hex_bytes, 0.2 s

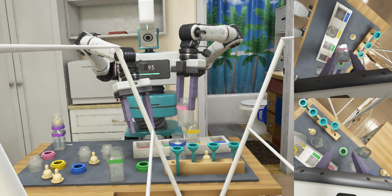R -30 271 904, 19 94 -28, -84 1 -54, 68. L 128 216 974, -9 99 -8, 61 -1 -79, 49. Base. Camera 1285, -1 18 98, 100 5 0

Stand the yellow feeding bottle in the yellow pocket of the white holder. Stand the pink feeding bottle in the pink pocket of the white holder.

84AA84834712819A9C78A6D65F585585380AA0AA5A800800800
